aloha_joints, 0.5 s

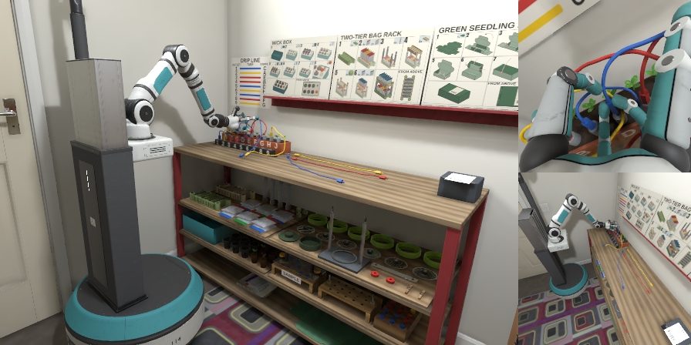R joints -13 40 106 -151 49 -25, 808 89 912, 97 -15 -18, -20 -14 -97, 22, tips 0 -19 133, 112 -36 130, 12 15 133, -12 15 133, -110 -37 131. Torso joints 563. Base. Camera -622 -1312 1173, 71 65 -27, 68 -74 2
[-0.229, 0.703, 1.853, -2.634, 0.862, -0.433, 0.14, 0.000, -0.019, 0.133, 0.112, -0.036, 0.130, 0.012, 0.015, 0.133, -0.012, 0.015, 0.133, -0.110, -0.037, 0.131, 0.563, 0.000, 0.000, 0.000]

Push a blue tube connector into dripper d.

[-0.231, 0.709, 1.854, -2.635, 0.868, -0.435, 0.13, 0.000, -0.019, 0.132, 0.113, -0.036, 0.129, -0.013, 0.011, 0.117, 0.012, 0.015, 0.121, -0.116, -0.036, 0.126, 0.563, 0.000, 0.000, 0.000]
